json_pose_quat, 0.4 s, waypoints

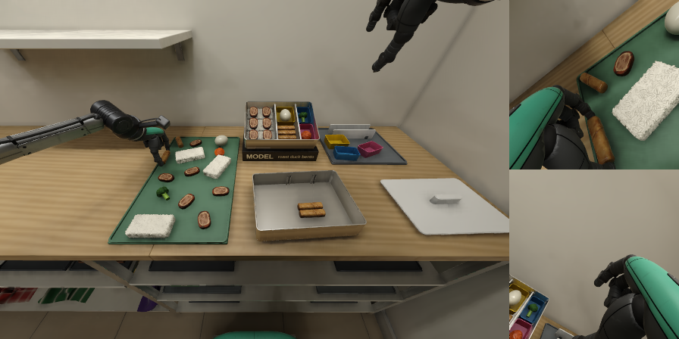R 528 -218 364, 58 0 -81, 81 -1 58, 48, tips 15 4 125, 15 90 125, 6 43 74, -10 40 66, -22 39 59. L 638 316 30, 1 -1 -100, -100 -5 -1, 41, tips 15 -8 124, 15 -85 125, 6 -44 71, -10 -40 63, -21 -40 57. Base. Head 0 34. Camera 153 0 402, 74 -1 -67, -1 -100 0
{"right": {"position": [0.528, -0.218, 0.364], "rotation": [0.215, 0.676, 0.670, 0.217], "gripper": 0.048, "thumb": [0.015, 0.004, 0.125], "index": [0.015, 0.090, 0.125], "middle": [0.006, 0.043, 0.074], "ring": [-0.010, 0.040, 0.066], "little": [-0.022, 0.039, 0.059]}, "left": {"position": [0.638, 0.316, 0.030], "rotation": [0.003, -0.726, 0.688, -0.006], "gripper": 0.041, "thumb": [0.015, -0.008, 0.124], "index": [0.015, -0.085, 0.125], "middle": [0.006, -0.044, 0.071], "ring": [-0.010, -0.040, 0.063], "little": [-0.021, -0.040, 0.057]}, "base": [0.000, 0.000, 0.000], "head": [-0.006, 0.591]}

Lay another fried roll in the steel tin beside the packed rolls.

{"right": {"thumb": [0.015, 0.003, 0.125], "index": [0.015, 0.089, 0.125], "middle": [0.006, 0.043, 0.073]}, "left": {"position": [0.638, 0.316, 0.073], "gripper": 0.038, "thumb": [0.015, -0.010, 0.125], "index": [0.015, -0.082, 0.125]}, "head": [-0.005, 0.590]}
